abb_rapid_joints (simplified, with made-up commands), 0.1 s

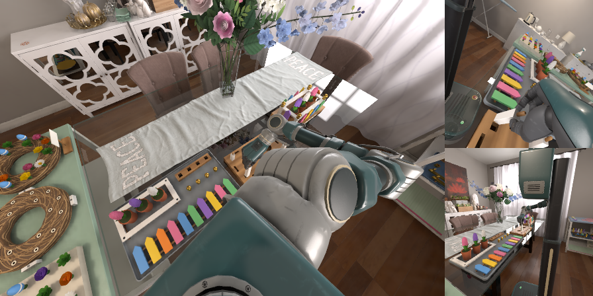R joints -52 48 30 108 106 -78 -97, 192 -328 124, -4 22 -98, 20 96 21, 5, tips 15 33 124, 16 61 125, 7 45 63, -10 43 56, -22 42 50. Torso joints 811. Base. Head -46 60. Camera 96 -53 755, 35 -35 -87, -72 -69 0
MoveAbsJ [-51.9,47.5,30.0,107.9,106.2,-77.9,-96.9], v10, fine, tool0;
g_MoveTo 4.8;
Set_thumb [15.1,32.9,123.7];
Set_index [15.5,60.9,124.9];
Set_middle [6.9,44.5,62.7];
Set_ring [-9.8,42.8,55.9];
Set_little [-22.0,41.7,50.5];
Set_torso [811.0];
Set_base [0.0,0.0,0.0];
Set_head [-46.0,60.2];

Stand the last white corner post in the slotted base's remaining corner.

MoveAbsJ [-49.9,47.2,27.2,105.3,105.3,-77.2,-98.7], v150, fine, tool0;
g_MoveTo 0.0;
Set_thumb [16.2,45.4,119.9];
Set_index [17.1,49.7,121.1];
Set_middle [6.9,44.1,62.9];
Set_ring [-9.9,42.9,55.8];
Set_little [-21.5,41.3,50.7];
Set_base [-0.1,0.0,0.0];
